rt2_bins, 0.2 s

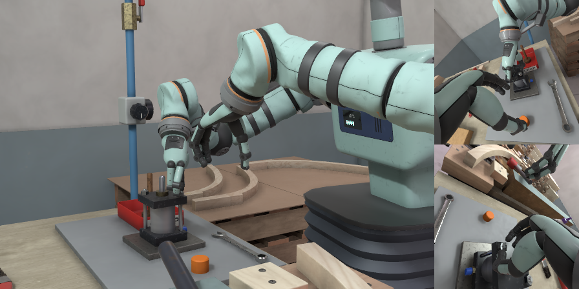R 503 -4 113, -1 -1 -100, 37 93 -1, 11, tips 15 23 90, 14 56 92, 6 36 62. L 457 131 200, -19 -17 -97, -66 75 0, 60, tips 12 -3 104, 20 -76 105, 5 -75 105. Base. Camera 705 865 346, -30 -94 -15, -95 31 0

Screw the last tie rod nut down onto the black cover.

0 127 129 127 129 128 194 221 128 128 128 128 128 128 128 128 128 128 128 128 128 128 128 65 128 128 128 128 128 128 128 128 128 128 128 128
